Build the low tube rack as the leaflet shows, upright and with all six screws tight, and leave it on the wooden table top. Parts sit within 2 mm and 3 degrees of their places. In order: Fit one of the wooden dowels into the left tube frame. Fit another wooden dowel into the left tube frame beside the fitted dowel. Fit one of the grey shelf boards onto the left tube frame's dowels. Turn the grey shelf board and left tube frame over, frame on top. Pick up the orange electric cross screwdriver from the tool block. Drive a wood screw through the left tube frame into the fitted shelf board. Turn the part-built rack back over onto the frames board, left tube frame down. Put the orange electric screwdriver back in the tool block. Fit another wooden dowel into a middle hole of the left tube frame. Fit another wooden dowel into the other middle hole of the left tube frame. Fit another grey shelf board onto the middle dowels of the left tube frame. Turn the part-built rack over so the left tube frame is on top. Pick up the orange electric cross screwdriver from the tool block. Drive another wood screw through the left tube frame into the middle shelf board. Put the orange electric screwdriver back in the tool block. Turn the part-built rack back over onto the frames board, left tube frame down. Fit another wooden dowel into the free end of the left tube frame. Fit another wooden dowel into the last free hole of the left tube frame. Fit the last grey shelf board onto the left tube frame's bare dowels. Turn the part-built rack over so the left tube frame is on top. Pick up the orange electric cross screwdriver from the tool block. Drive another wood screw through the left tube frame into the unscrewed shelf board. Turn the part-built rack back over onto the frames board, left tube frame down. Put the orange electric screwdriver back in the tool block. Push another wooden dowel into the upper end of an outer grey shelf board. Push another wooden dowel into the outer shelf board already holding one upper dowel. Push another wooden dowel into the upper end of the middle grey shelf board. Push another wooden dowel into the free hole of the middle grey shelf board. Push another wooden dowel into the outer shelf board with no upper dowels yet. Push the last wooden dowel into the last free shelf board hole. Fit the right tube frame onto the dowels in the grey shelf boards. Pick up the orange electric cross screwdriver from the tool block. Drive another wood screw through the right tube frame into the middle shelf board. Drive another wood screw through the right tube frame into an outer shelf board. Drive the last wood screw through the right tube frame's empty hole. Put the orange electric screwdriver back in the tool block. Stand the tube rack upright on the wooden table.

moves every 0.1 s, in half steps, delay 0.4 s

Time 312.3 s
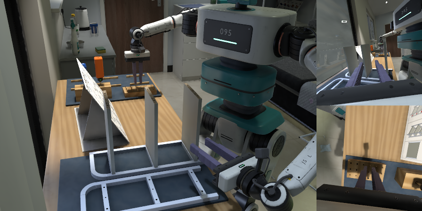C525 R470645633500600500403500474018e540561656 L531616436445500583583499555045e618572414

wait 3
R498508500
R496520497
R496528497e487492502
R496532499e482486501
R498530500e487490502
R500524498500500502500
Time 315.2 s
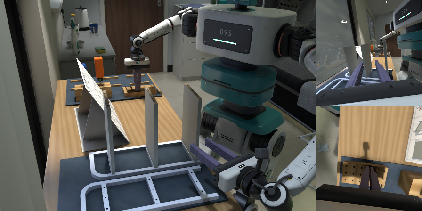C525 R470654633500600500403500474004e536559656 L531616436445500583583499555045e618572414

R507450473497502495500
R512444449493504495500
R516438428491506492500
R519432410492506490500e475498501
R520432404492504490500e467502500 Le502500500
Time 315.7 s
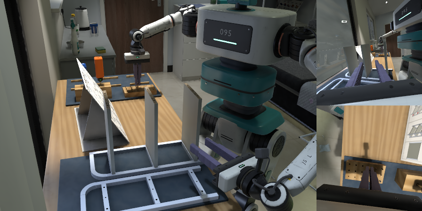C525 R470646632500600500403500474004e538557656 L531616436445500583583499555045e618572414

R518432402491500492500e457500500
R517432399491500494500e445502498
R517434399493500495500
R516434401493498495500
R517434399495496495500
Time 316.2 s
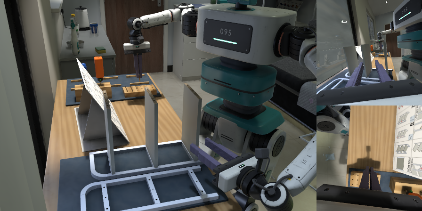C525 R474628611506600493402504479004e534555656 L531616436445500583583499555045e618572414

R519436400495496495500
R521438398496496497500e392504457
R525438399496496497500
R527440399496494497500
R529442398
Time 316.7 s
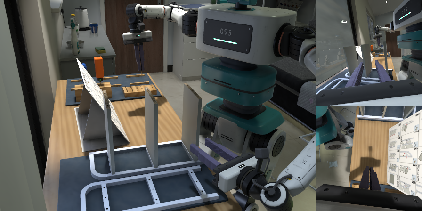C525 R479609584510599488403507477004e515554653 L531616436445500583583499555045e618572415

R534446394498496498500
R540450396500496498500
R544456396500496498500e415474368
R548462397500498500500
R552468398502498500500
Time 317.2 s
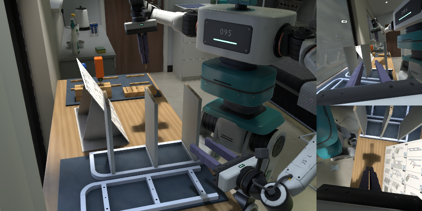C525 R486592557512598487404508473004e484553635 L531616436445500583583499555045e618572414

R556476399502500502500
R560486399502500502500e489458364
R563494402503500505500
R565500404503502505500
R567510405503502507500
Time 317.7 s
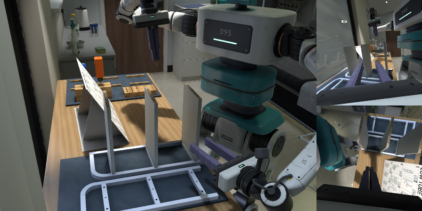C525 R499581529513599490405510470004e461546597 L531616436445500583583499555045e618572414

R568518407504502509500
R569524413504504509500
R566528419504504509500
R553526435503502507500
R535520454501500504500
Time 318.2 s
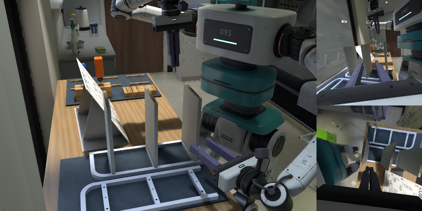C525 R517579502508600495404506471004e464536559 L531616436445500583583499555045e618572414

R519512473500502502500
hold
R500502498
hold
hold
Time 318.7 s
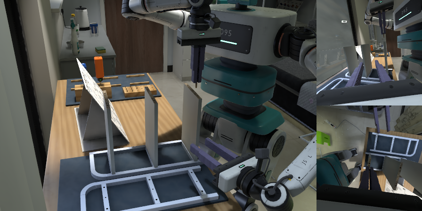C525 R532586482500600501403500474004e478532532 L531616436445500583583499555045e618572414

hold
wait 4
R500504500500498502500
R500512500
R498518498
R498522498
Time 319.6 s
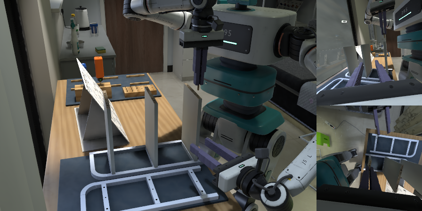C525 R533587481500600500403500475004e479532531 L531616436445500583583499555045e618573414

R500520498
R500516498
R500512500
R500508500
R500506500
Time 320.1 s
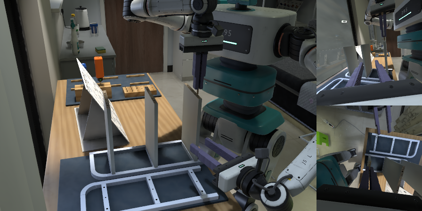C525 R533591481499600500404499474004e479534531 L531616436445500583583499555045e618573414

hold
hold
R500510500
R500516500
R500518500
R500520500
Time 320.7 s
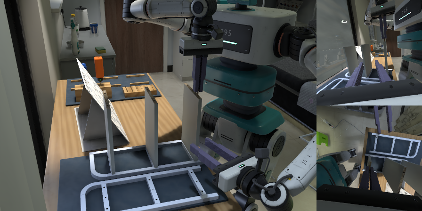C525 R533593481499600500404499474004e478535531 L531616436445500583583499555045e618572414

R500518500
hold
hold
R500500498500500500500
hold
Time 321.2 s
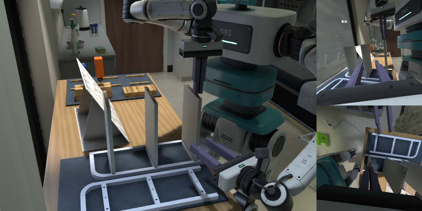C525 R533594481499600500404499474004e478536531 L531616437445500583583499555045e618572414

hold
hold
R500500498500500500514
hold
hold
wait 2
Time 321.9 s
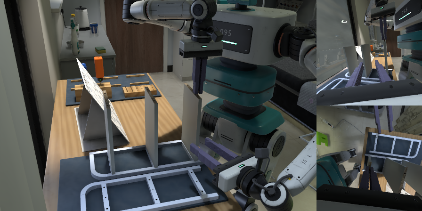C525 R533594481499600500404499474004e478536531 L531616437445500583583499555045e618573414

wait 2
R500502502
R498496502
R498484500
R494476497
R488480498
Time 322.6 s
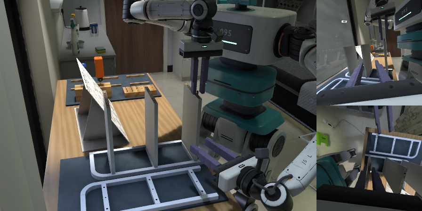C525 R533594481499600500404499474018e478536530 L531616436445500583583499555045e618572414

R484492497
R487504495
R491516496
R496522499
R500526502
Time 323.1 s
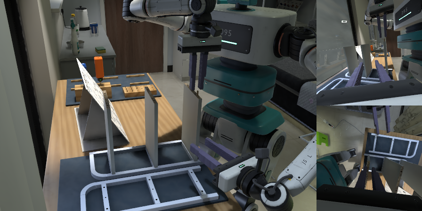C525 R531590480499600500404499474018e478534531 L531616436445500583583499555045e618573414

R500532502
R500540502
R500540502
R500532502
R500516502
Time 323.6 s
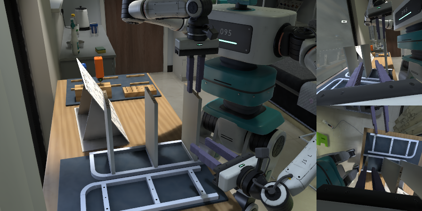C525 R530593480500600499403499474018e477536532 L531616437445500583583499555045e618572414

R498498502
R493474507
R481456517
R459460535
R435474553
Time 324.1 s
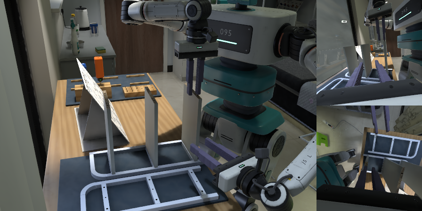C525 R530595480500600500403500474018e476537532 L531617437445500583583499555045e618573414

R420490570500498500500e450500592
R414500581e452494615
R414506588e459502622
R418512592
R421516595
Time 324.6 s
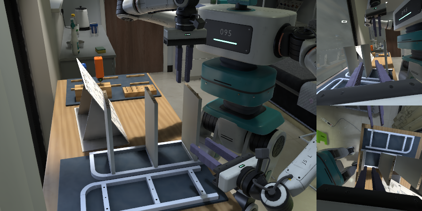C525 R518587489499600499404499474018e471534541 L531616436445500583583499555045e618572414

R425518596
R430522601
R436528604
R440530605
R444532605
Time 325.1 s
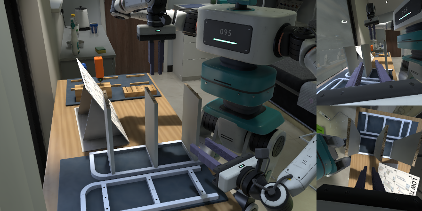C525 R496589514499600499404499473018e460538575 L531616436445500583583499555045e618572414

R450536607
R455540608
R459542608502502502500
R463542609
R469544610
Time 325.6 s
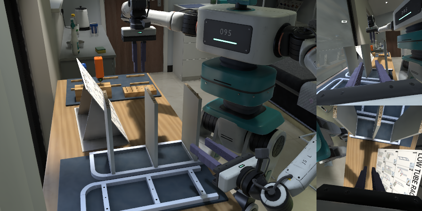C525 R479597543499600499404499473018e466549612 L531616436445500583583499555045e618572414

R473548611502500500500e604516572 Le502500500
R477550612e601516556
R481552610e601506545
R488552610e597502535
R492554608e589502527 Le502502502
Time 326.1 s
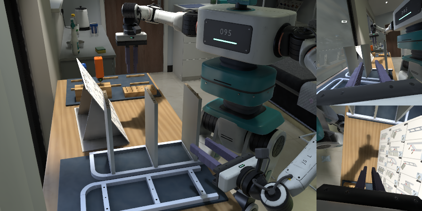C525 R469609573499600499404499474018e491555642 L531616436445500583583499555045e618572414

R494556609e582504517
R498558609e570500509
R504560609502500498500e564504508
R507558605
R508556599
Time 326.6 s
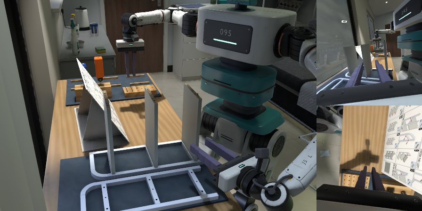C525 R465624604499600499404499474018e519558654 L531616436445500583583499555045e619573415

R510550585
R509538563e522508500
R505522538e514510499 Le496494499
R503508517
hold
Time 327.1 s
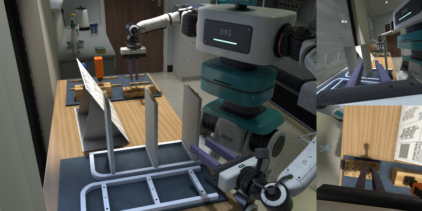C525 R466641632500600499404500474018e535558656 L531616436445500583583499555045e619573415

hold
hold
hold
hold
hold
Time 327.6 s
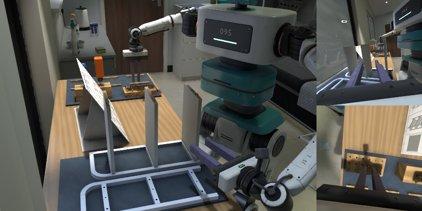C525 R467645640500600500404500474018e539559656 L531617436445500583583499555045e618572415

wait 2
R500510500
R502520500
R504526501
R504532501
R502530500
R500524500
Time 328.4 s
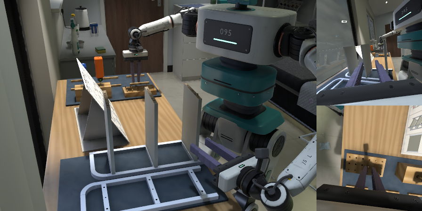C525 R467646640500600500404500474018e538559656 L531616436445500583583499555045e618572415

R500516500e494510499
R500510500e496508499
R502506500e498504500
Re500502500
hold
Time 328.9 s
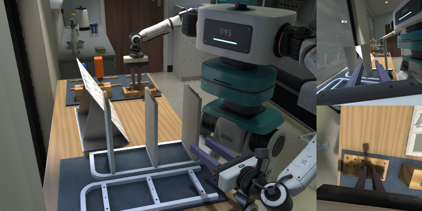C525 R468654640500600500404500474018e537561656 L531616436445500583583499555045e618572415

hold
R500500500500500500482
hold
hold
hold
hold
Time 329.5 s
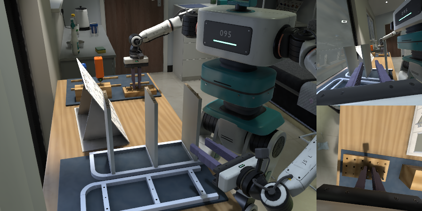C525 R468655640500600500404500474018e537562656 L531616436445500583583499555045e619573414

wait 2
R500494500
R500486500
R500474500
R500464498
R501458492498500498500
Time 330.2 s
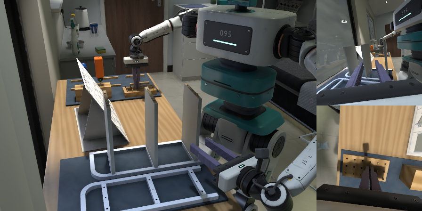C525 R468655640500600500404500474004e537562656 L531616436445500583583499555045e619573414

R500456480e504494501
R499452451496498499500
R498450426494498501500
R497446406494498501500
R495442395494496501500e465502500
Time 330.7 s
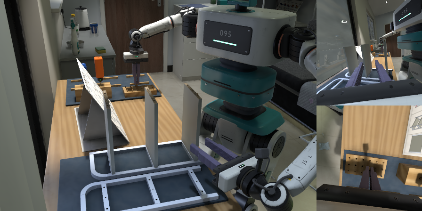C525 R468647639500600500403500474004e538559656 L531616436445500583583499555045e619573414

R494440393492494500500e457506500
R493438395490494498500e445502498
R493436397490492498500e430500491
R493434397490490498500e421502485
R495434397490490498500e416502480
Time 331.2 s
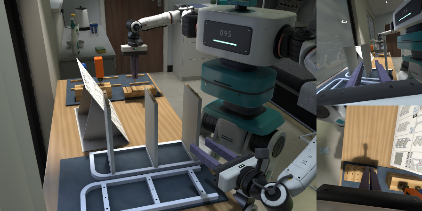C525 R467632618499600496404498472004e534558656 L531616436445500583583499555045e619573414

R497432398493488497500e409498475
R503430399493488497500e403496464
R507432398493488497500e404496458
R517436399493490495500
R525438399495492495500
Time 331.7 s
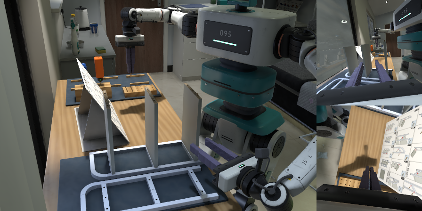C525 R465614589500599488407496464004e515558653 L531616436445500583583499555045e619573414

R537446399497492495500
R549454401
R562462406501500496500
R572470408503502496500
R578478411504504499500e437468391
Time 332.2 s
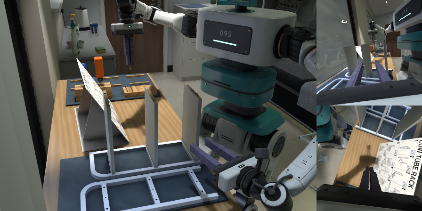C525 R469595561506598483411497455004e488556639 L531616436445500583583499555045e619573414

R581486415504508501500e451460383
R586492421506510501500e460460375
R592498424508512501500e474452365
R593502426508514501500
R595504428510514502500
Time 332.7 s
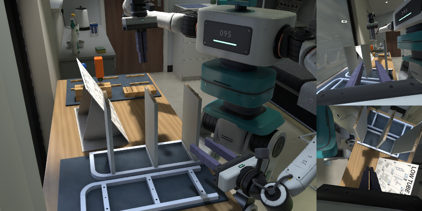C525 R487585535507599486411500455004e466549612 L531616436445500583583499555045e619573414

R592506434509514504500
R584508441507514503500
R563508455506512503500
R540506471504508501500
R519502487
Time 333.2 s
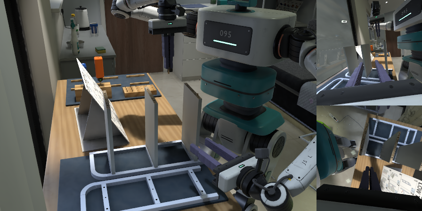C525 R512585514503600494406501465004e461536573 L531616436445500583583499555045e619573414

R505500497
hold
hold
hold
hold
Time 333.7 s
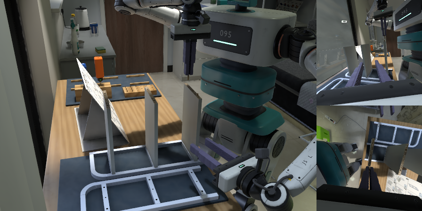C525 R527586504500600500404500474004e469529550 L531616436445500583583499555045e619573414

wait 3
R500506498
R500512498
R500520498
R500524498
R500522498
R500518500
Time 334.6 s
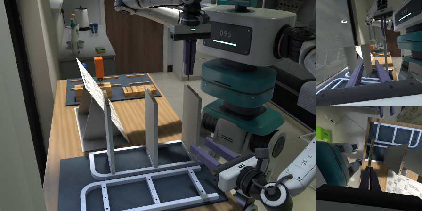C525 R527587504500600500404500474004e469530551 L531616436445500583583499555045e619573414

R500514500
R500510500
hold
R500504498
hold
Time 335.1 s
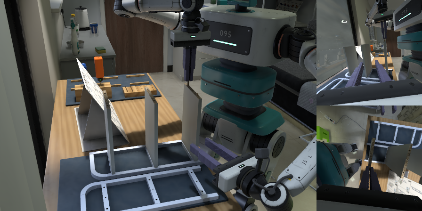C525 R527592504500600500404500474004e468532550 L531616436445500583583499555045e619573414

hold
R500510498
R500516500
R500518498
R500520498
R500518500
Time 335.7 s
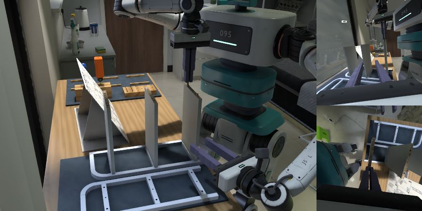C525 R527593504500600500404500474004e468533550 L531616436445500583583499555045e619573414

hold
hold
R498500498
hold
hold
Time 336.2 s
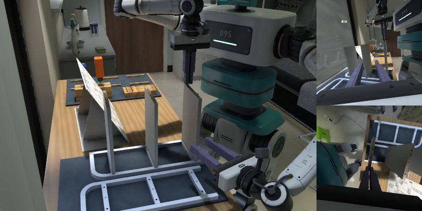C525 R527595504500600499404500474004e468534550 L531616437445500583583499555045e619573414

R500500498
hold
R500500500
hold
hold
hold
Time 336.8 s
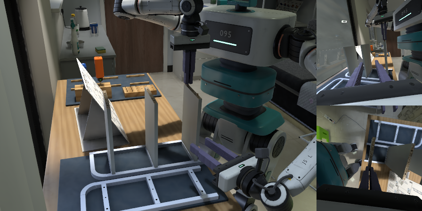C525 R527595504500600500404500474004e468534550 L531616436445500583583499555045e619573414

R500500500500500500514
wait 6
R498490500
R496478499
R493478497
R487486495
